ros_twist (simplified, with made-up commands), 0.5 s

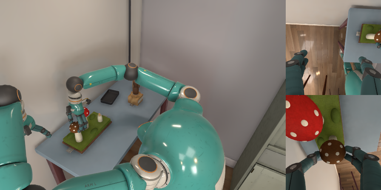R 488 98 142, 2 16 -99, -99 15 0, 59, tips 0 -41 145, 12 36 146, -12 35 147. L 432 349 280, 1 0 -100, 0 -100 0, 126, tips 0 75 145, 12 -74 147, -12 -74 147. Base. Camera -100 548 865, 36 -71 -61, -88 -48 5

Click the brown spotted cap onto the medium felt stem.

right_twist: {linear: {x: -0.001, y: 0.001, z: -0.048}, angular: {x: 0.00, y: 0.00, z: 0.00}}
right_gripper: {position: 0.045}
right_thumb: {thumb_x: 0.000, thumb_y: 0.000, thumb_z: 0.000}
right_index: {index_x: 0.000, index_y: 0.000, index_z: 0.000}
right_middle: {middle_x: 0.000, middle_y: 0.000, middle_z: 0.000}
left_twist: {linear: {x: 0.000, y: 0.000, z: 0.000}, angular: {x: 0.00, y: 0.00, z: 0.00}}
left_gripper: {position: 0.126}
left_thumb: {thumb_x: 0.000, thumb_y: 0.000, thumb_z: 0.000}
left_index: {index_x: 0.000, index_y: 0.000, index_z: 0.000}
left_middle: {middle_x: 0.000, middle_y: 0.000, middle_z: 0.000}
cmd_vel: {linear: {x: 0.000, y: 0.000}, angular: {z: 0.000}}
